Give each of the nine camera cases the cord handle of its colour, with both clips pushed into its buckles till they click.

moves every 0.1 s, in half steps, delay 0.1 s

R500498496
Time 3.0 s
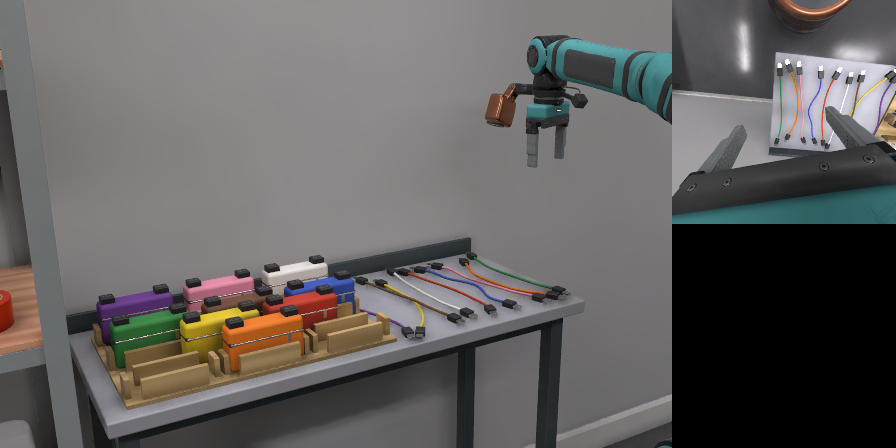C516 R614583668500600500431500427111

R500498498 B504502500
B513508500
R498498498 B526516500
B538523500
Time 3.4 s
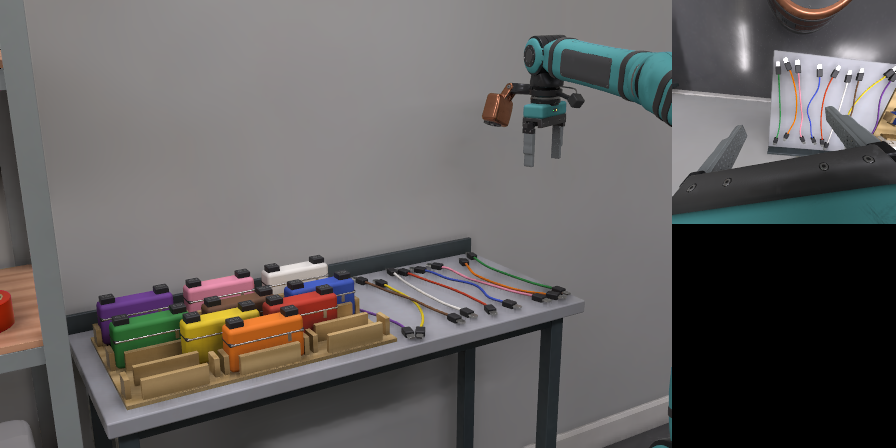C516 R609583670500600500431499427111

B547528499
B552531499
B552532499
B548529500
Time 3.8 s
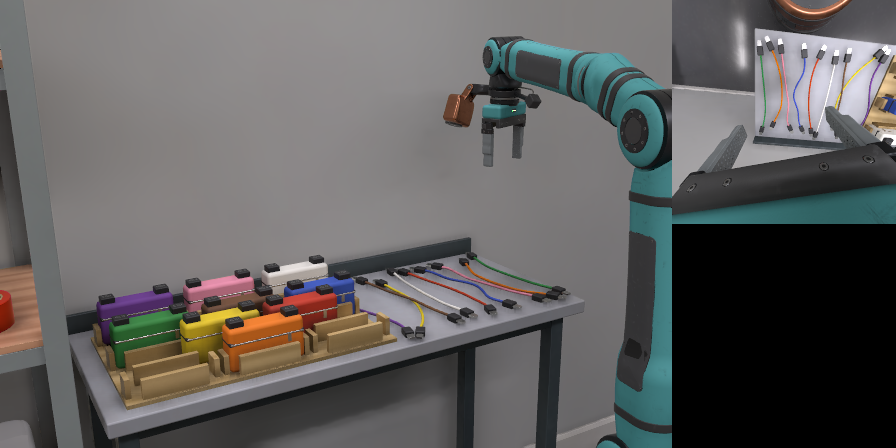C516 R585583675500600500431500428111

B541525500
B530518500
B518511500
hold
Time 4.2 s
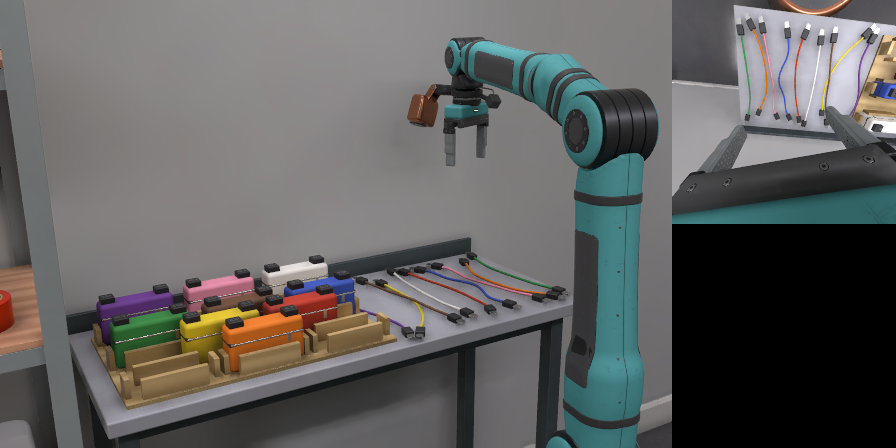C516 R570583678500600500431500428111

hold
hold
hold
hold
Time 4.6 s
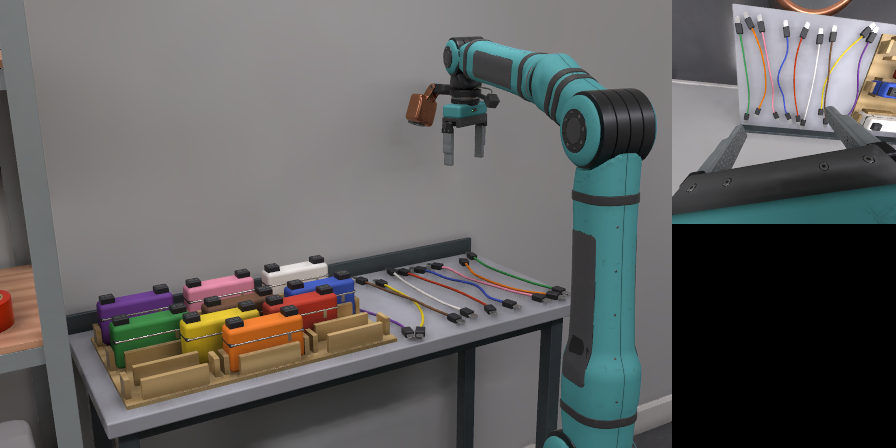C516 R570583678500600500431500428111

hold
hold
R490500483498504498460
R480506466494510497460
R464512439487516495460
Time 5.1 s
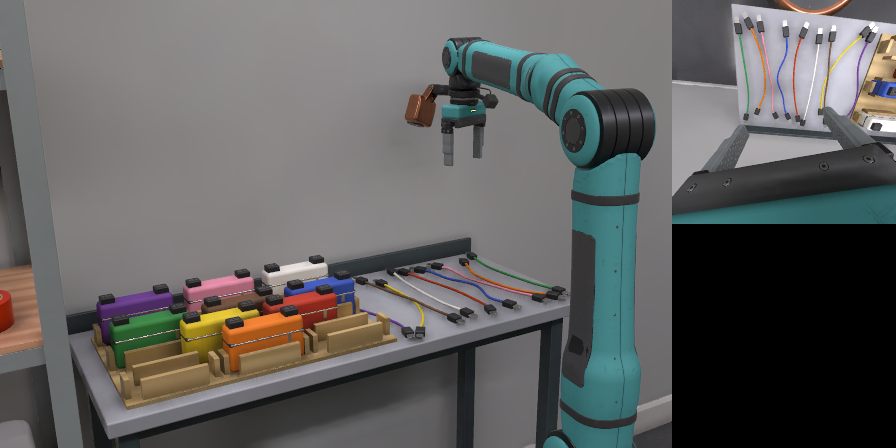C516 R569583677501600498430499429083

R449518419481522494460
R435530396477528492464
R426544381475534490500
R423560375473536489500
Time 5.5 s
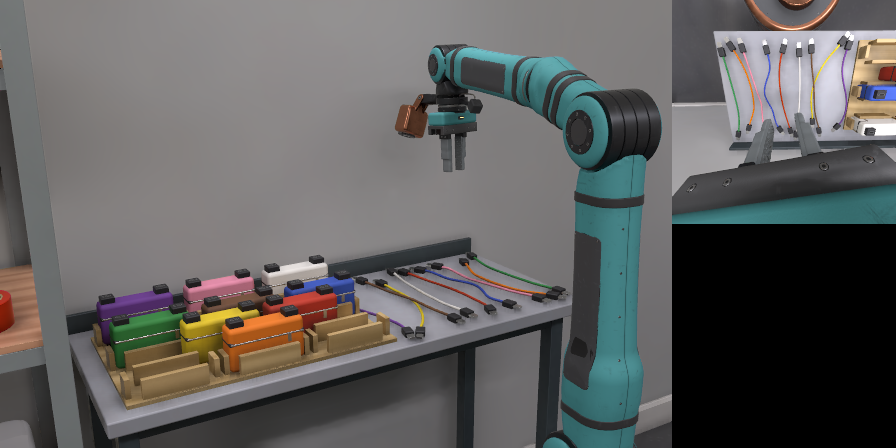C516 R560587663504599488421495439031

R425578375475536489500
R430596385477532488500
R434612390479530488500
R437624398481528488500
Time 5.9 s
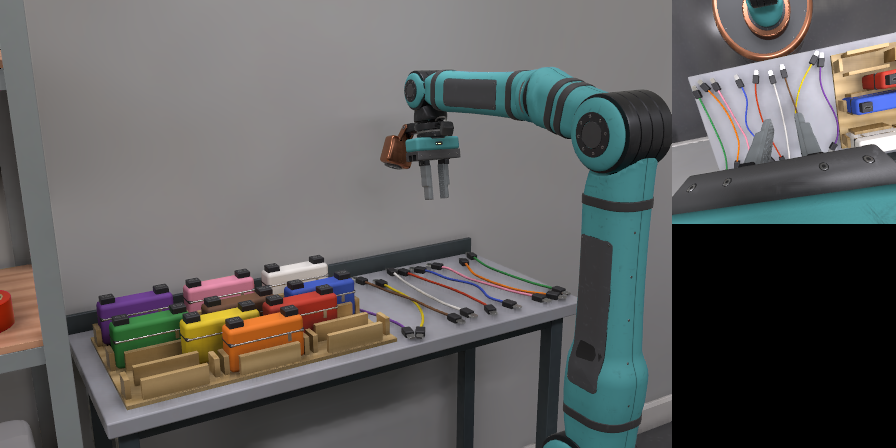C516 R548601645507596474411494455031

R440632402481526490500
R442632405483524490500
R446630409485522491500
R449624417487520491500
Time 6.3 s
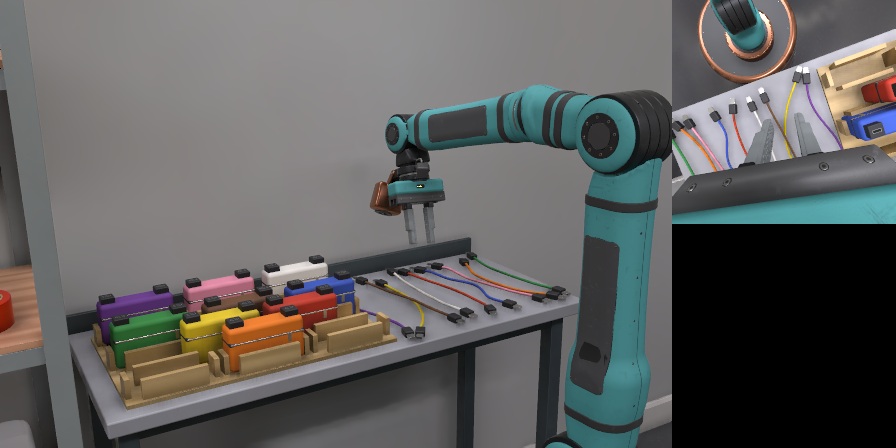C516 R539622630509593464405497468031

R452618422487518491500
R459604434489516493500
R466586443491512495500
R475566456496508496500
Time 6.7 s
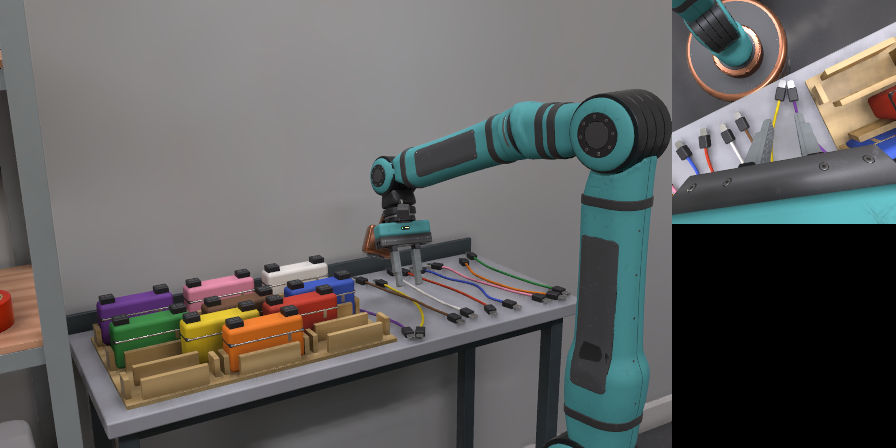C516 R532639619510590457403499477031

R483546468496506498500
R490528481
hold
hold
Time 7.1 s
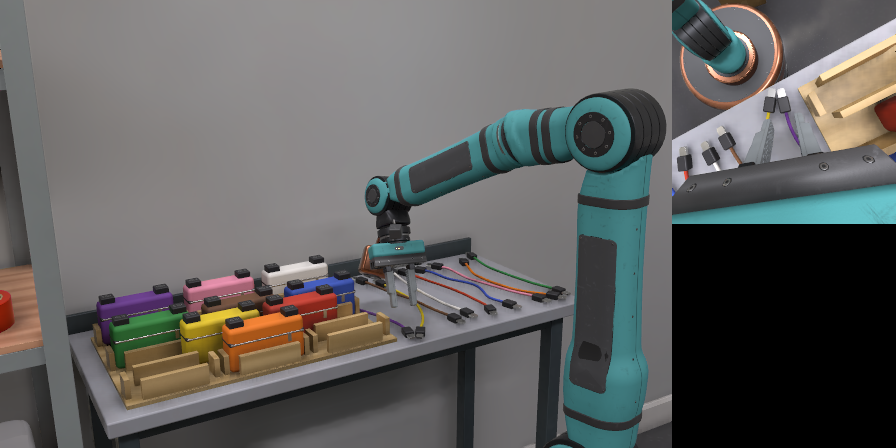C516 R530646615509589455402500479031

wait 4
R502496498
hold
hold
R504502481500500500495
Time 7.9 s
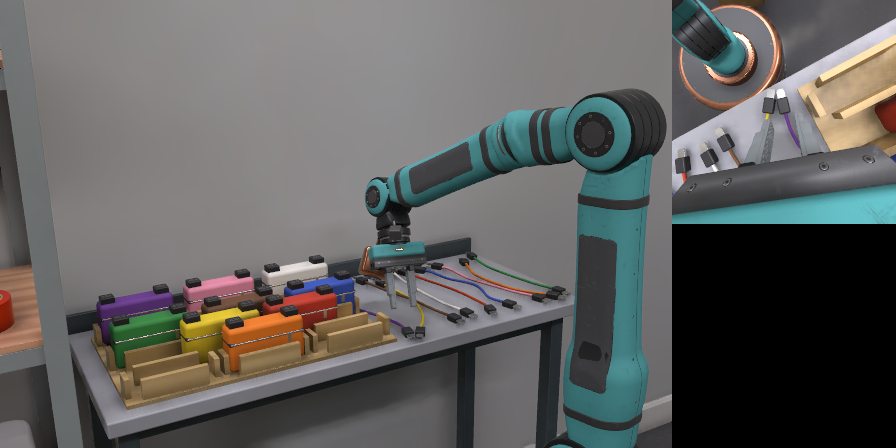C516 R530646615509589455402500479031

R510508461
R517518432500498500500
R523524411502496500500
R523532407
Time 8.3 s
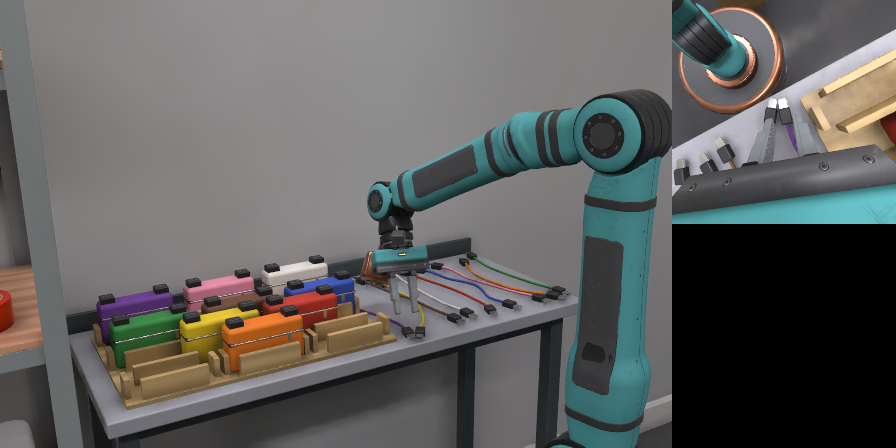C516 R532648607510589456402500479026

R520536416500496500500
R514538442
R507536469
R502528500
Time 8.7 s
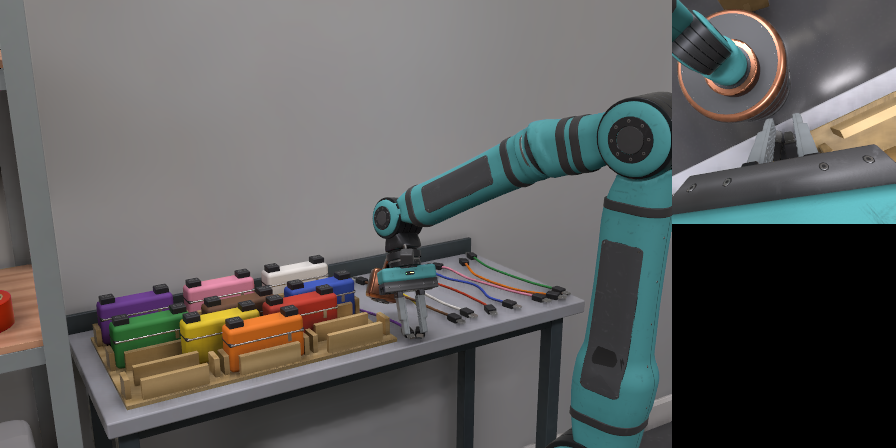C516 R534654596510589456403500477026

R496520521
R494510535
R492504541
R490500543
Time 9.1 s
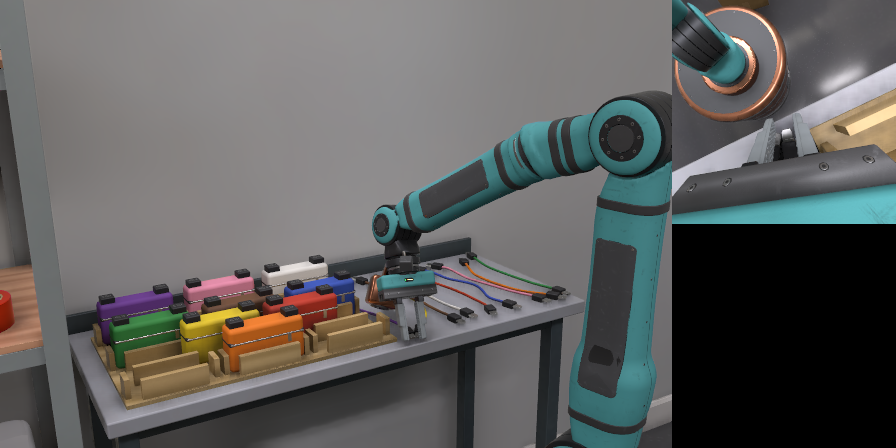C516 R533657601510589456403500477026

R490500543
R492500537
R495500529
R498500516
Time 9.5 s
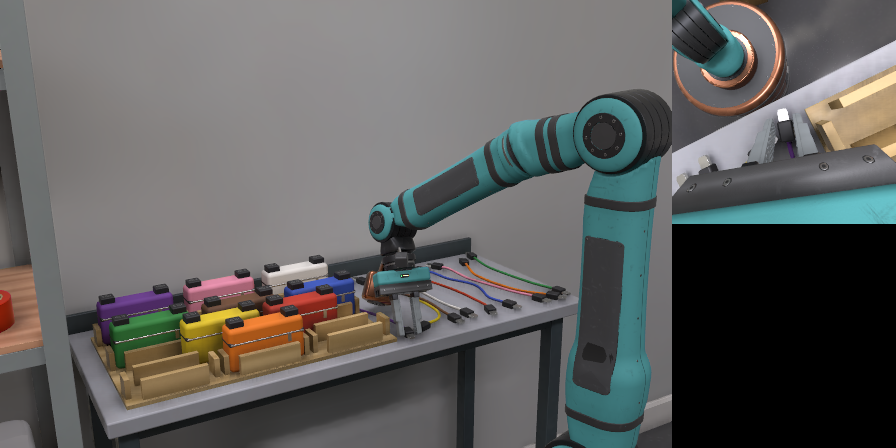C516 R532657607510589456403500477026

hold
R500498502
hold
hold
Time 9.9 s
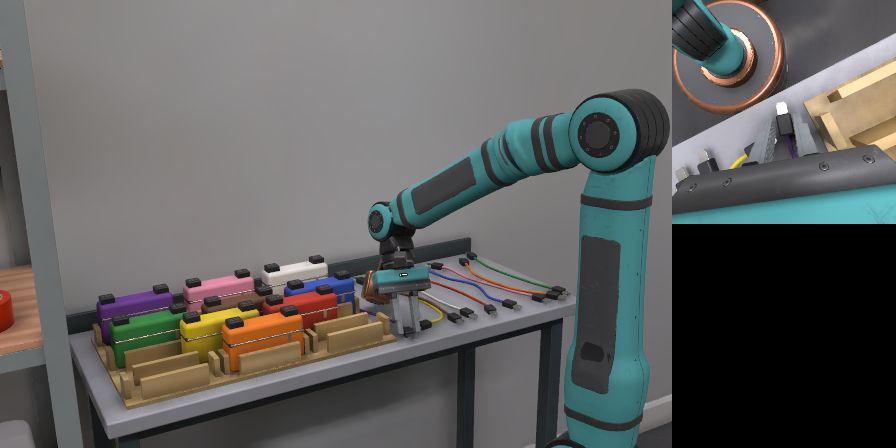C516 R532657608510589456403500477026

hold
R500498498500500500475
hold
hold
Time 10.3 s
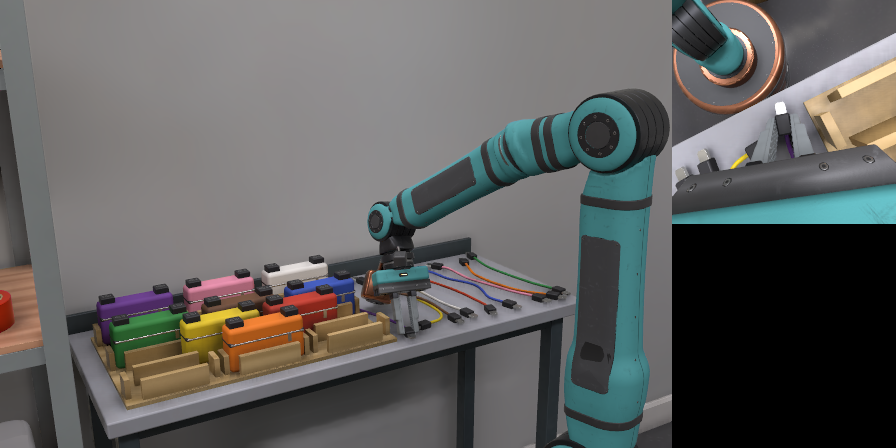C516 R531657608510589456403500477019

R502498500
hold
hold
R502494498
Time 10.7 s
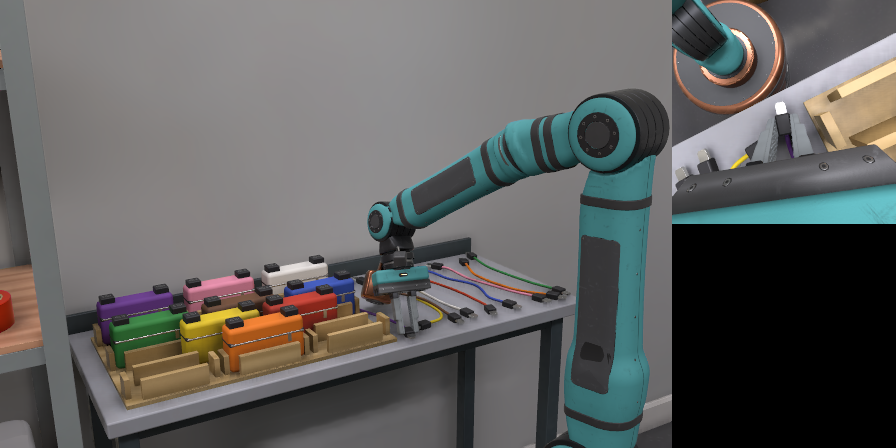C516 R532657608510589456403500477019

R502486498
R498470502504500500500
R495450507508502499500
R489426515514506499500
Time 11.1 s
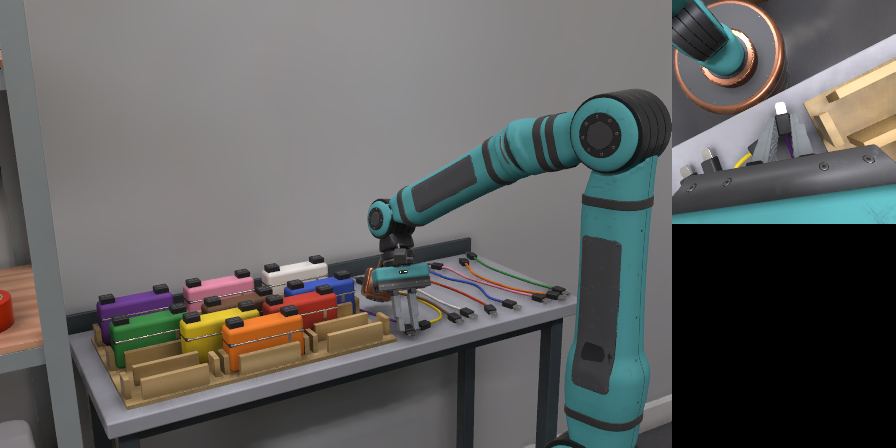C516 R531654608510590457403500477019

R485400526520510500500
R478378538528512501500
R469362551534516501500
R460354562538516500500
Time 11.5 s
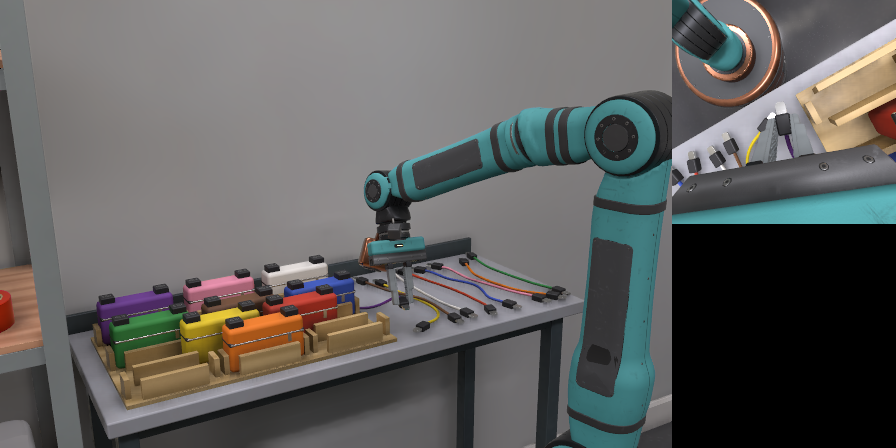C516 R528637614508595469401503483019

R453354573540518502500
R448356584538518502500
R443362592537518504500
R438370601533518505500
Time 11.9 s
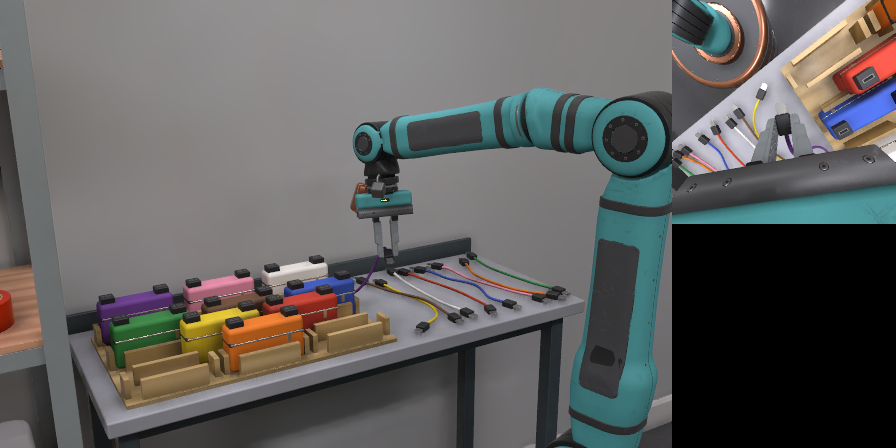C516 R520615626505599488400505494019

R433380609530516503500
R431388614528516503500
R431392612524516504500
R438390603521516504500
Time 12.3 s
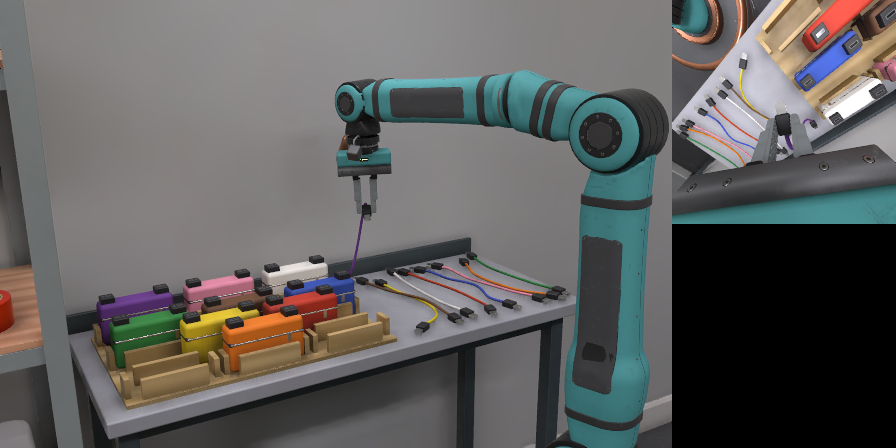C516 R510596643503600503400503503019

R445384590514516503500
R457382571510514503500
R469386549508512501500
R481398530506508501500
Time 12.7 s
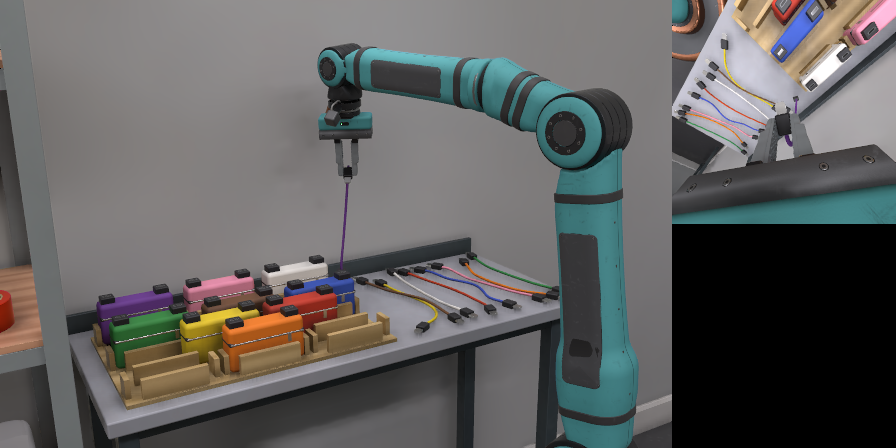C516 R502579655502600509401501512019

R491414515
R496436504
R500462500500502500500
hold
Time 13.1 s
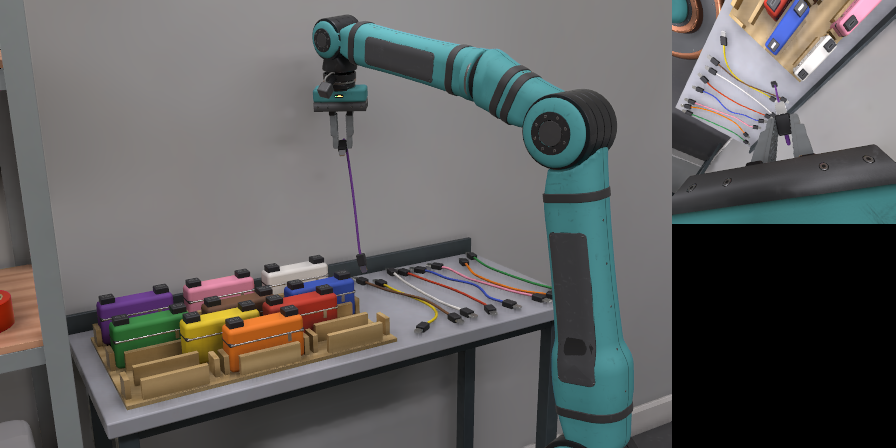C516 R501567657502599511401500514019

hold
hold
hold
hold
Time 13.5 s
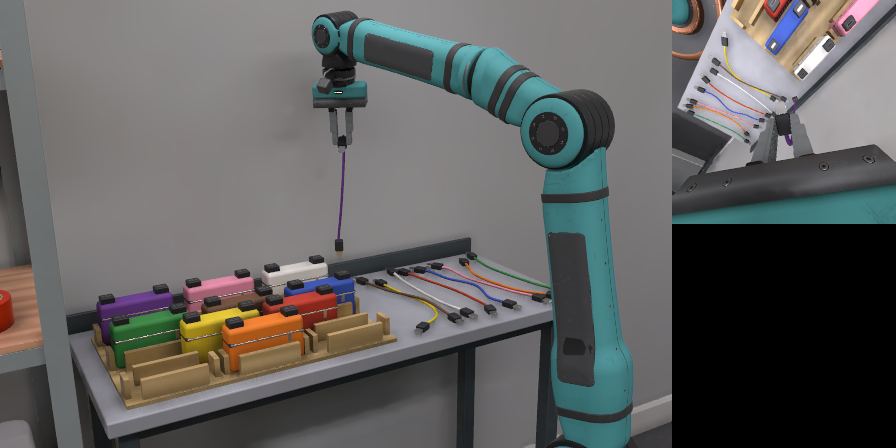C516 R501567657502599511401501514019

hold
hold
hold
R494478497500502504500
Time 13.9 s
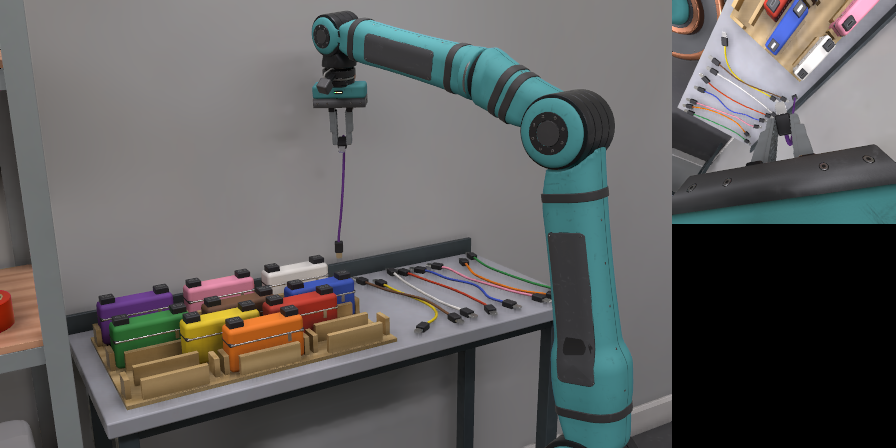C516 R501567657502599511401501514019

R483456492501504506500
R466424485501510512500
R452404479502514518500
R433402473500520524500
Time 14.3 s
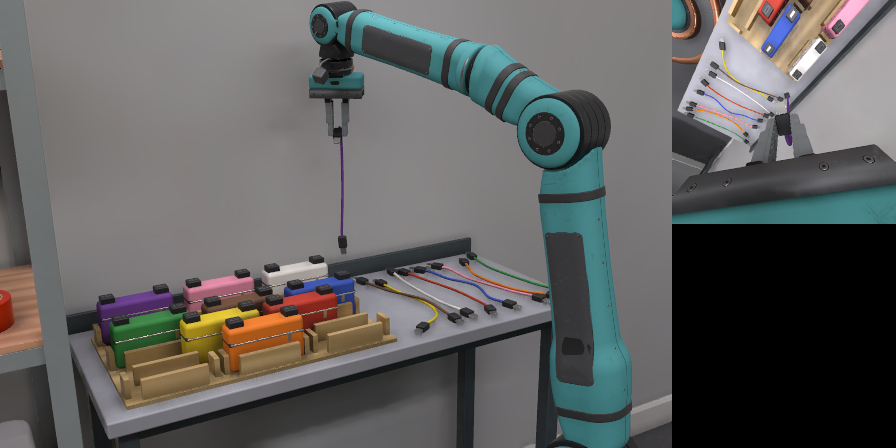C516 R496558656498599511402496518019

R416416466499522528500
R397442458497524530500
R382466450497524532500
R367482441497526534500
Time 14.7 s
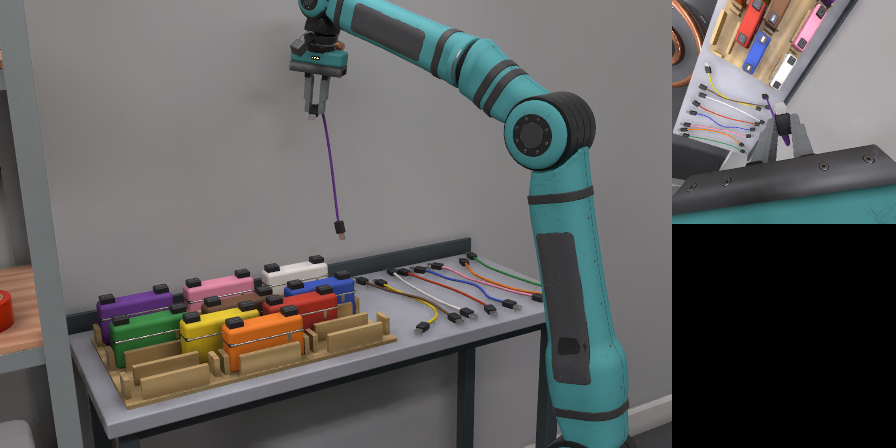C516 R482547650484598512407481530019

R355488434495526535500
R342492428494524535500
R333492423494524535500
R329490419492524535500
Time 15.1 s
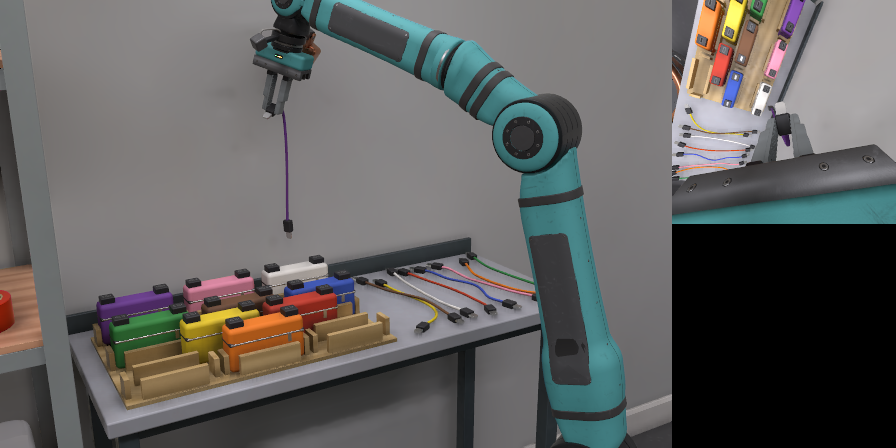C516 R458546640469594513416466543019

R327490417492524535500
R327490417489522533500
R329490417489522533500
R330490415489518529500
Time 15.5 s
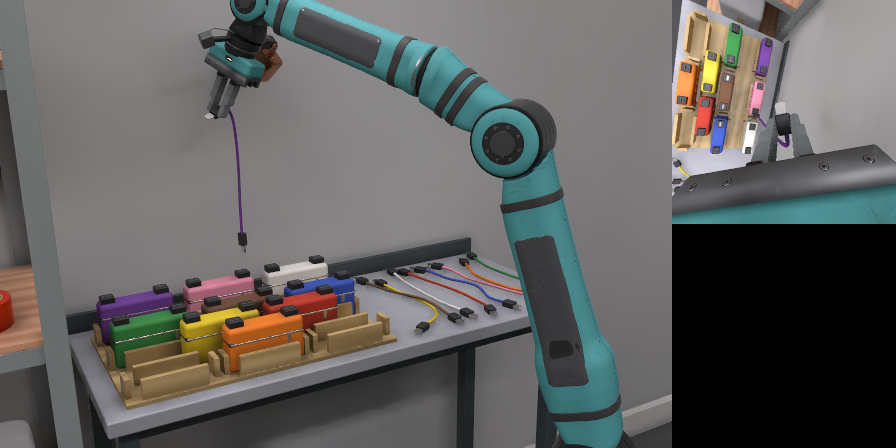C516 R431545627455588513429455555019

R334492414490514523500
R341492416494508517500
R347496419
R362496424499502506500
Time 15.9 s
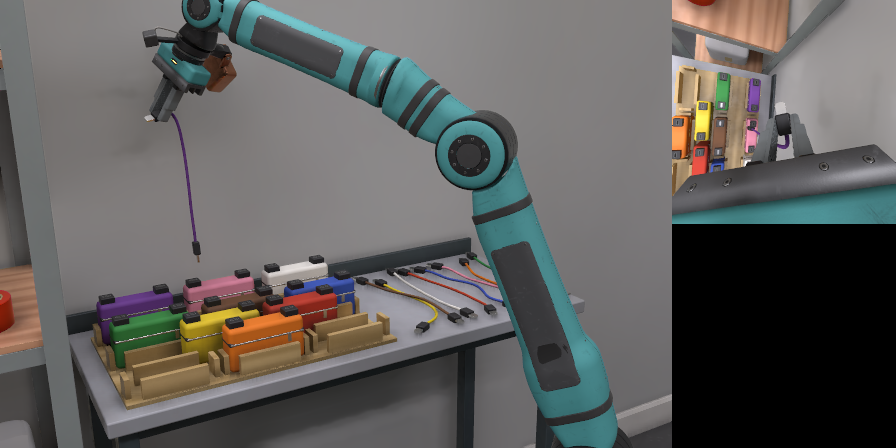C516 R405544614447584513438451561019

R376498430
R395504438
R410512447
R427524457
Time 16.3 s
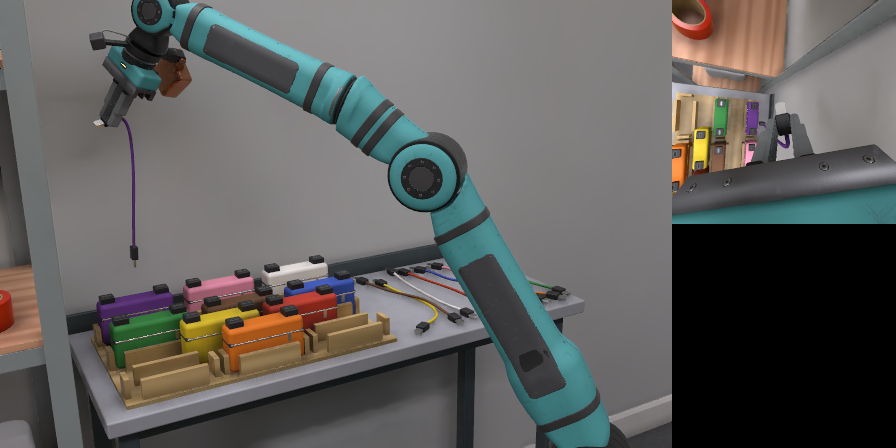C516 R387545604446583513439451561019

R440532464
R457534474
R470528481
R485518489
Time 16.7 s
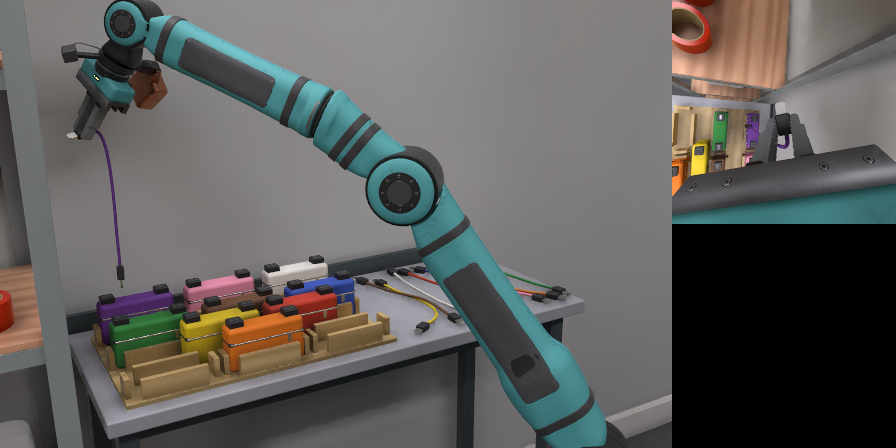C516 R378550599446583513439450561019

hold
hold
hold
hold
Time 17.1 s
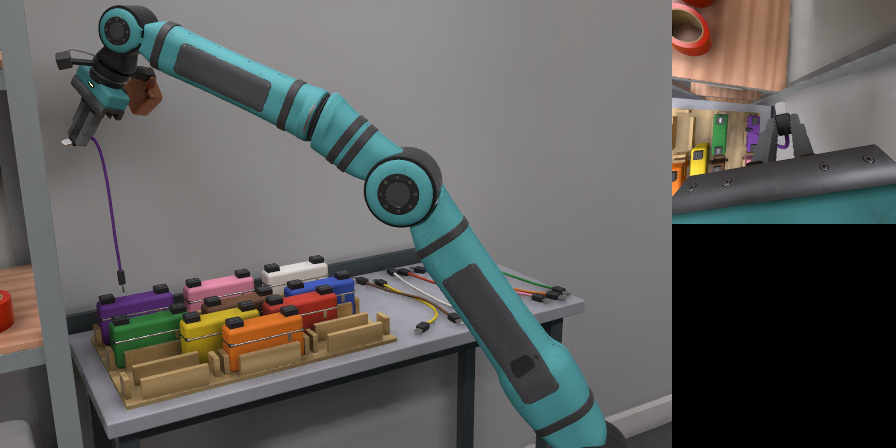C516 R377552598446583513439450561019

hold
hold
R506494501
hold
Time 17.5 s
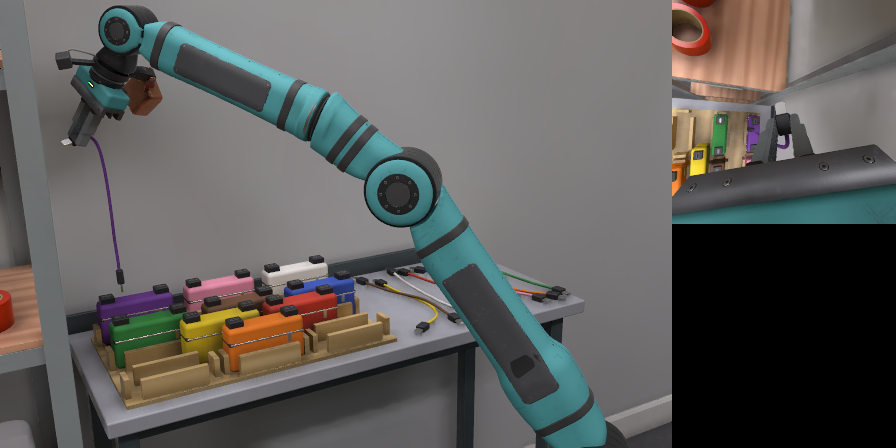C516 R377552598446583513439450561019

hold
hold
hold
hold
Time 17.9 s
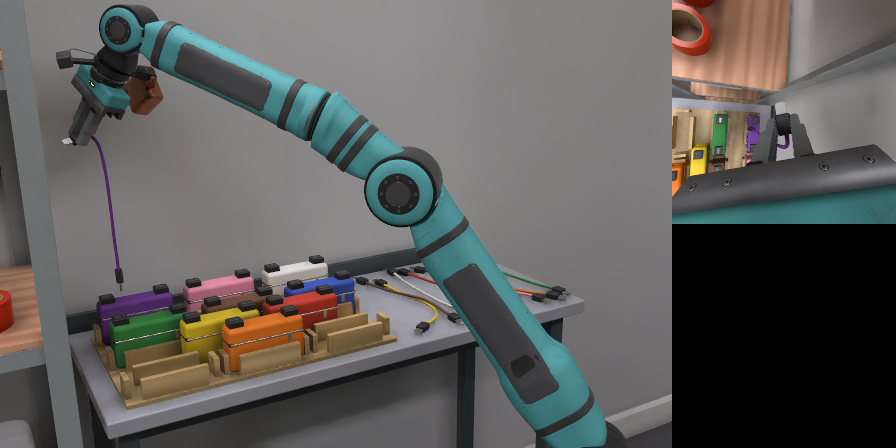C516 R377551599446583513439450561019

hold
hold
hold
hold
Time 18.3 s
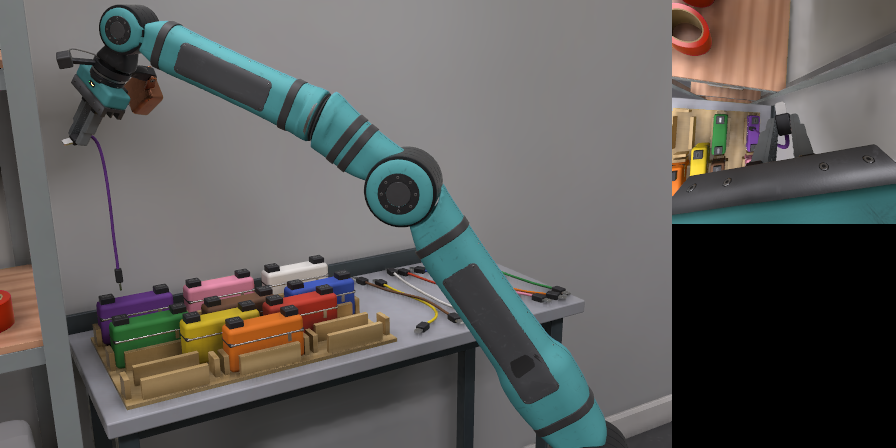C516 R377551599446583513439450561019

hold
hold
hold
hold
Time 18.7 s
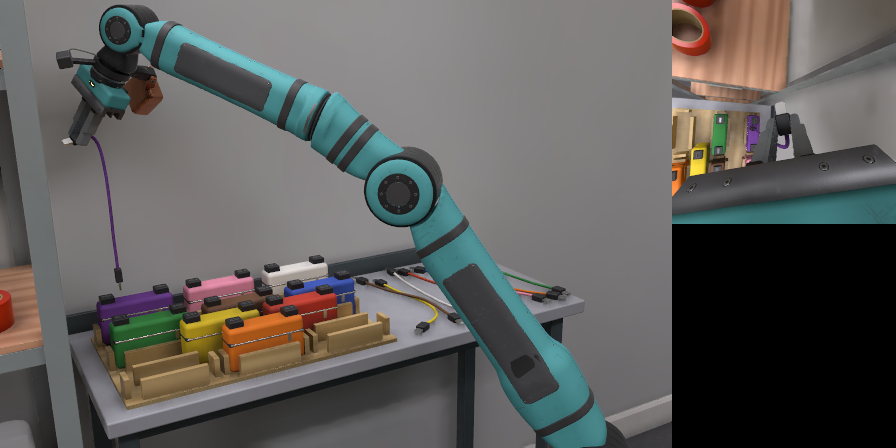C516 R378551599446583513439450561019

R506506497500496500500
R508516497500490500500
R516534502504486496500
R527552509509482491500
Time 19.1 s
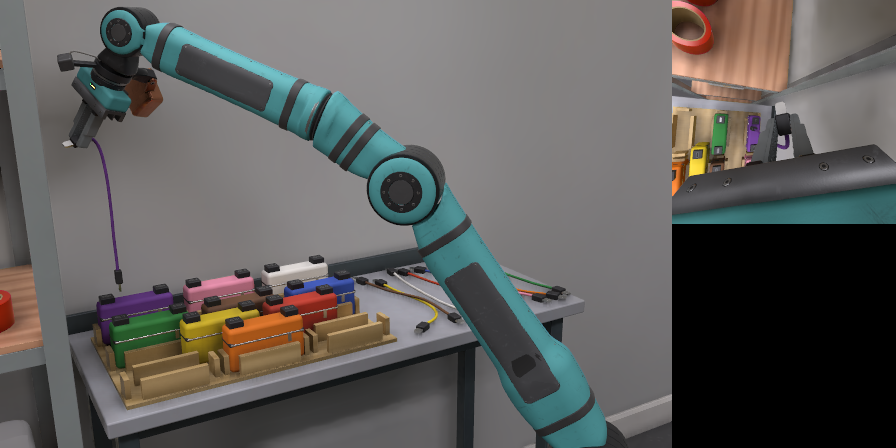C516 R378554598446583511436450559019

R538576522520480480500
R550594535531478469500
R558610554546472455500
R561620568557466444500
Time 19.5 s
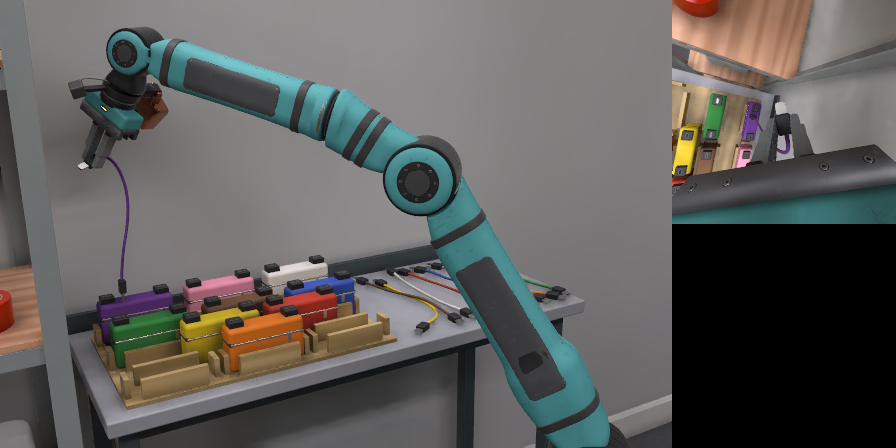C516 R384567603456588517423453544019

R560624580568454439500
R559626584576442436500
R556628577578432442500
R553628567579426450500
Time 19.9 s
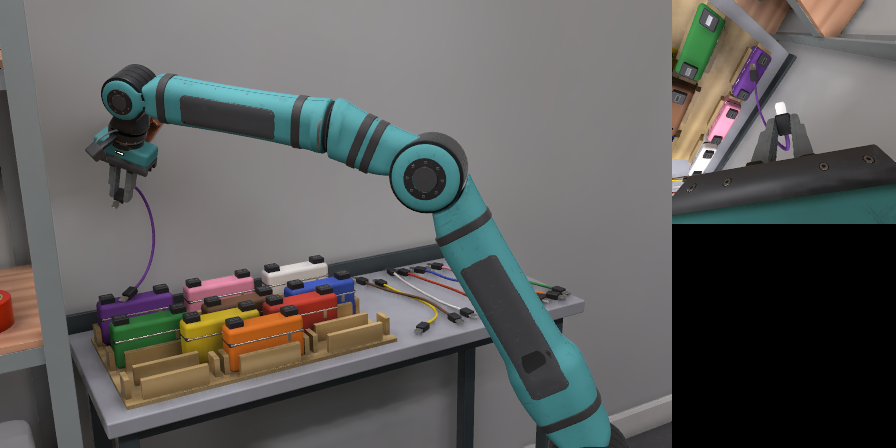C516 R393588616476588542404472504019

R551628547577430464500
R549628529574436478500
R543622510567450491500
R540612496559464502500
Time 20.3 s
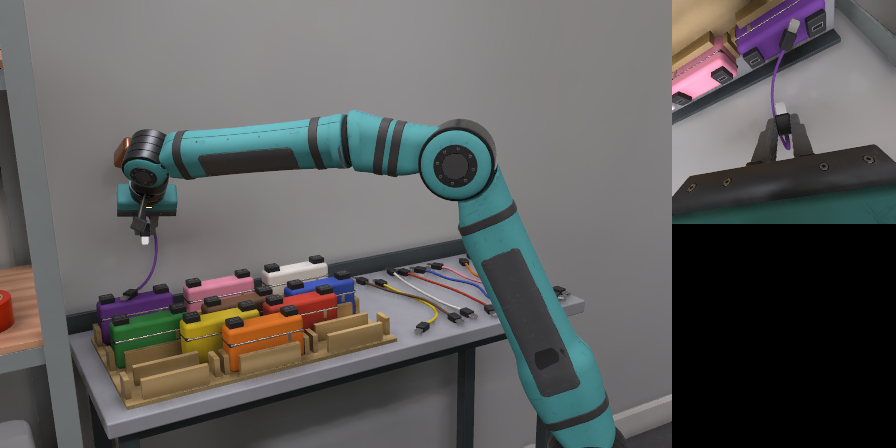C516 R400608622471569566407494464019

R531594487547476507500
R522574484535484510500
R514550482523492508500
R511532487515496507500
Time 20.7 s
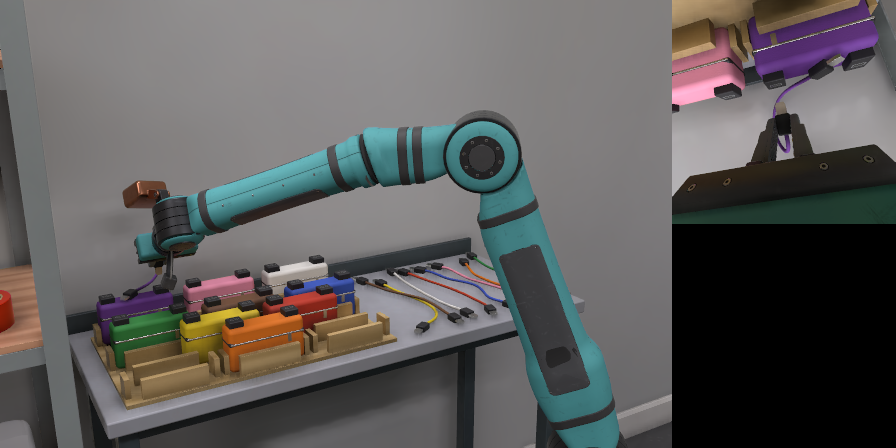C516 R404621620460552576411500454019

R507516491
hold
R504500498502500502500
hold
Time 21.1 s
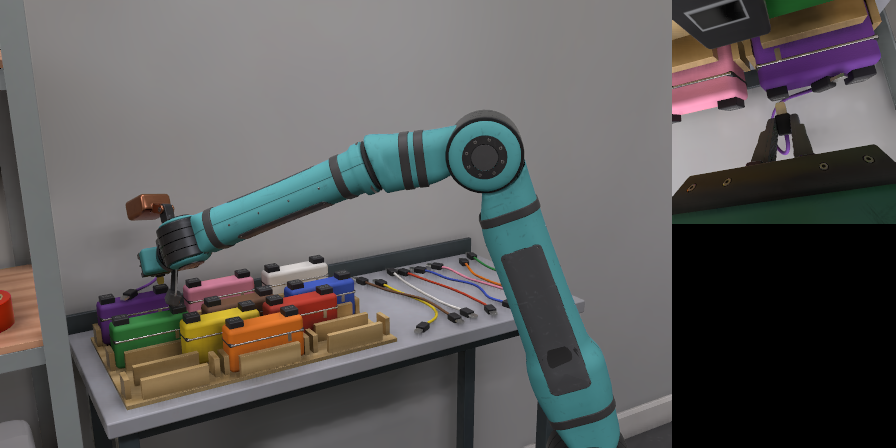C516 R404624619459549577412500453019

hold
hold
R502498504
R503502506
R501510506
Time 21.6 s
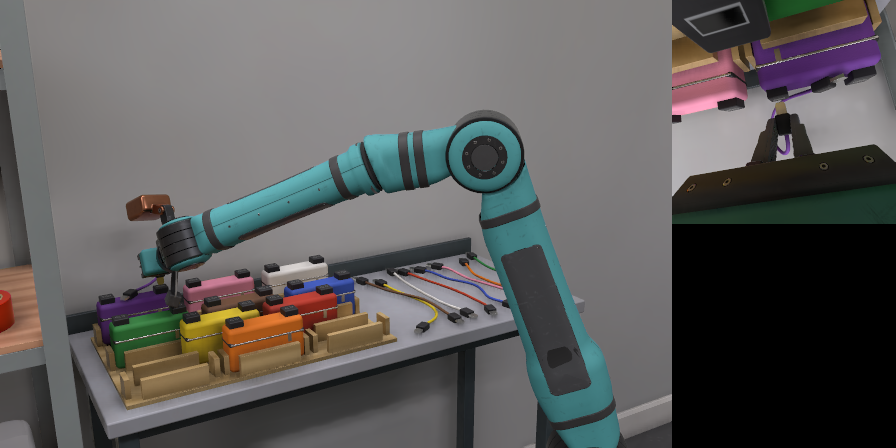C516 R404624620459548578412500453019

R502516504
R502520500
R502520500
R502530500
